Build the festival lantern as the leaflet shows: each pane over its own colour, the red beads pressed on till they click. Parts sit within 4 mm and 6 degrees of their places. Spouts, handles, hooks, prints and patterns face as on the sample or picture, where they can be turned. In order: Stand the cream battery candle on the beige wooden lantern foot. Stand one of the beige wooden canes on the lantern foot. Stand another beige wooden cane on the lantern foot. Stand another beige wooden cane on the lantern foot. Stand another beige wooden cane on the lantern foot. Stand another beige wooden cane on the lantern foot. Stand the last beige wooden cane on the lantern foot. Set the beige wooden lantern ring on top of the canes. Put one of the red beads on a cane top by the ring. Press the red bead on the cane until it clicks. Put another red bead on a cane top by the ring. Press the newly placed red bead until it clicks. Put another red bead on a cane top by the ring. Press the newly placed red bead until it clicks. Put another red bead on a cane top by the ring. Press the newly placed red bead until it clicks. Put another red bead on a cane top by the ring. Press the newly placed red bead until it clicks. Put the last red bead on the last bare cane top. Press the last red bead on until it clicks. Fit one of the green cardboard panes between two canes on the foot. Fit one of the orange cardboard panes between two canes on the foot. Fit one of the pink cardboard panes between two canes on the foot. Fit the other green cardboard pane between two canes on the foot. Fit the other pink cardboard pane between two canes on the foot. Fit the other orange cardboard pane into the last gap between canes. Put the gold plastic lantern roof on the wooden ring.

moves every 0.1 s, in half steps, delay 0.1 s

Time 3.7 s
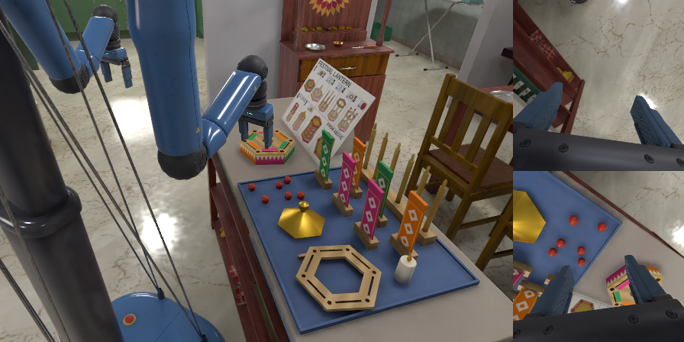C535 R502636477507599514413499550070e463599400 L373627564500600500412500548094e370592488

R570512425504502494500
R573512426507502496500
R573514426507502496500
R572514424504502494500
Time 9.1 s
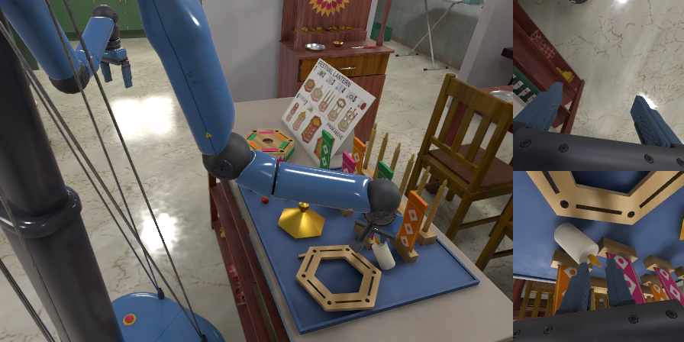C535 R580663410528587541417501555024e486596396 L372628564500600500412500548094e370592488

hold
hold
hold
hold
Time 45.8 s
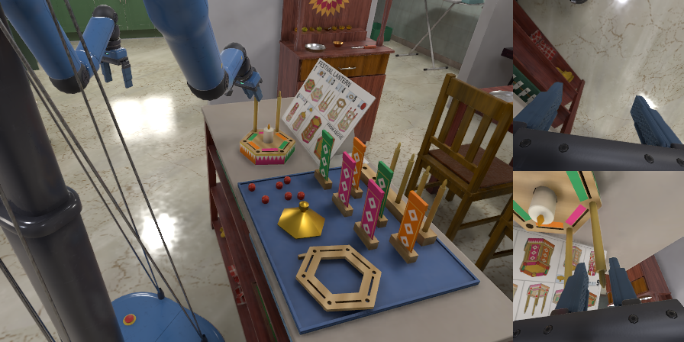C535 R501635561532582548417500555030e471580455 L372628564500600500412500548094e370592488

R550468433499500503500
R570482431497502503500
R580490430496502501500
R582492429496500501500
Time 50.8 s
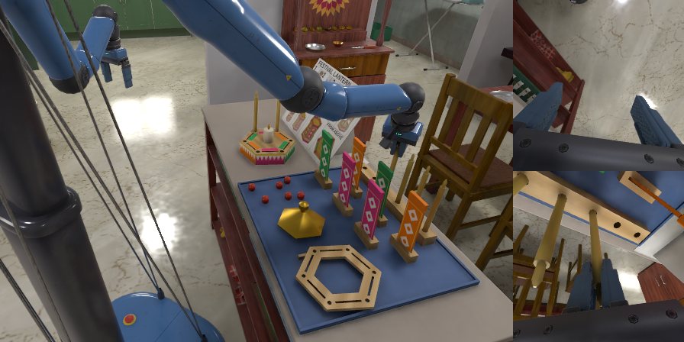C535 R609639476523591535417500555014e523572425 L373627564500600500412500548094e370592488

R471438528
R449458550
R433474566
R427480574
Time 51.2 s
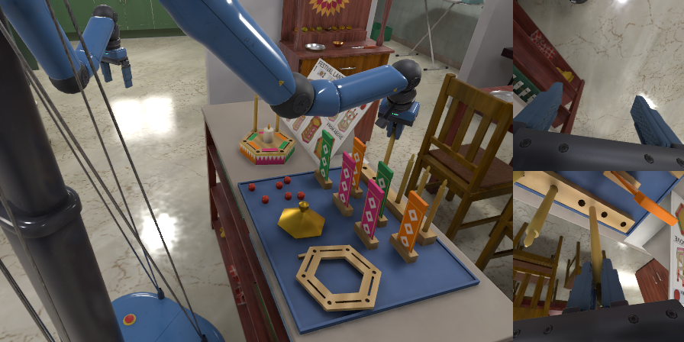C535 R603627482523591535417500555014e517576426 L372627564500600500412500548094e370592488

R423484575
R423486575
R423490575
R423494575
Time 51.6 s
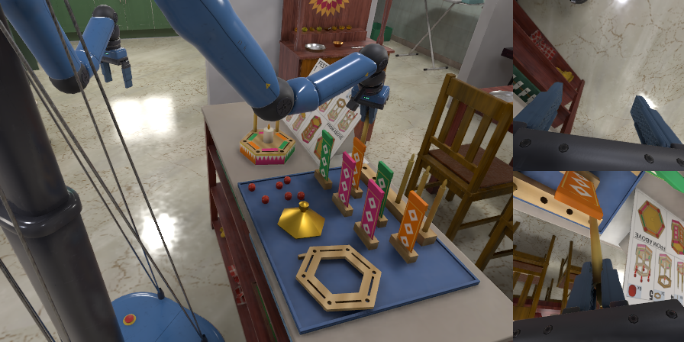C535 R586623498523591535417500556014e508581432 L372628564500600500412500548094e370592488

R421496574
R421498574
R423498575
R424498577
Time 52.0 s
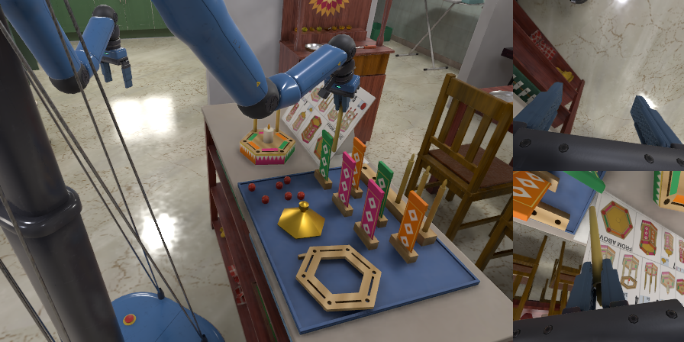C535 R569622515523591535417500556014e500582438 L372627564500600500412500548094e370592488

R424502577
R424506577
R426510576
R430512575
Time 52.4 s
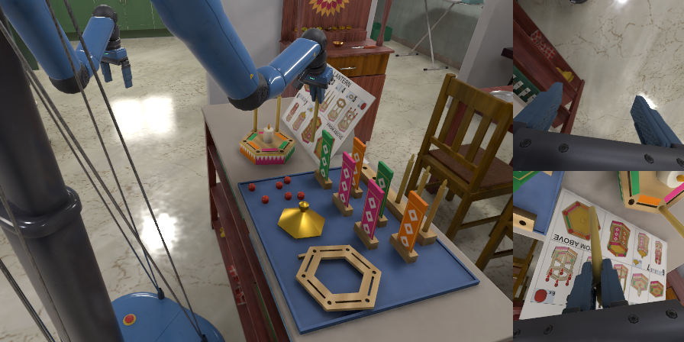C535 R554623530523591535417500555014e494581446 L372627564500600500412500548094e370592488

R437520566
R450526554
R472530530
R489528512
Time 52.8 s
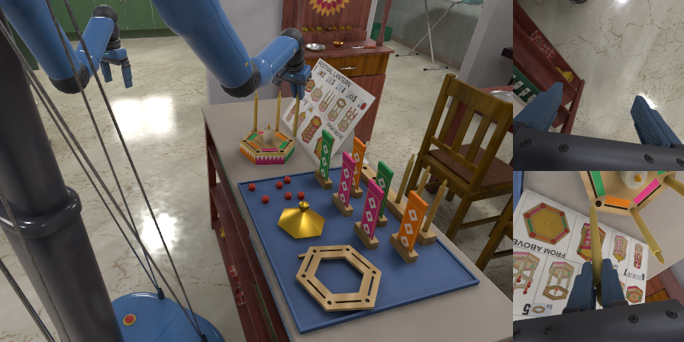C535 R538628547523591535417500556014e490576454 L372628564500600500412500548094e370592488

R497518503
hold
hold
hold
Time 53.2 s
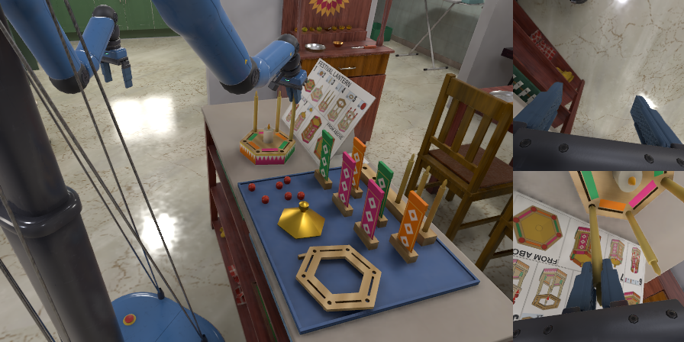C535 R537632548523591535417500555014e489575455 L373627564500600500412500548094e370592488

R500502500
R500506500
R502508499
R502512499
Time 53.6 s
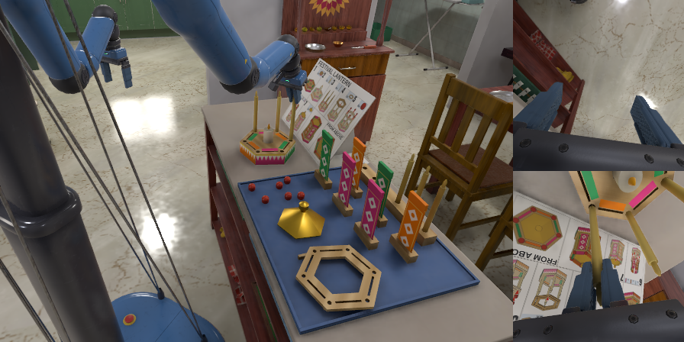C535 R537632549523591535417500555014e489575455 L372628564500600500412500548094e370592488

R500516500
R500520500
R499528498
R499534498
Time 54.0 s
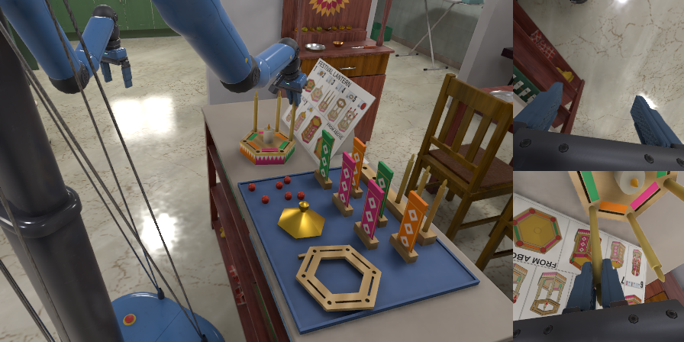C535 R537635549523591535417500555014e489575456 L372627564500600500412500548094e370592488

R499540498
R500540500
R500536500
R499532498
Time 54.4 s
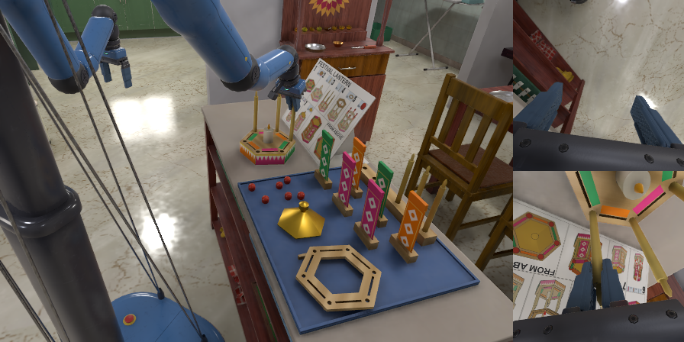C535 R537641549523590536417500555014e490574457 L372627564500600500412500548094e370592488

R499522498
hold
hold
hold
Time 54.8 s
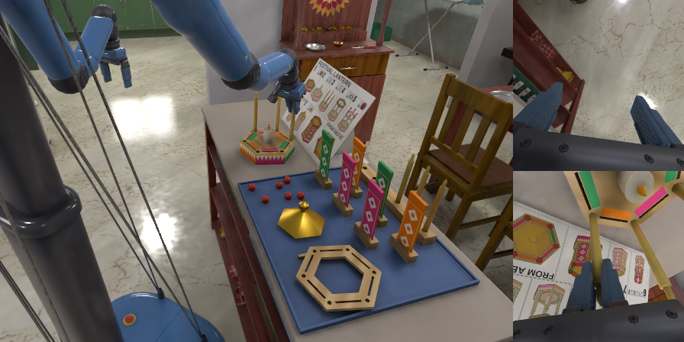C535 R537643549524590536417500555014e490573457 L372627564500600500412500548094e370592488

R499514498
R499510498
R499504498
R499502498498500501517
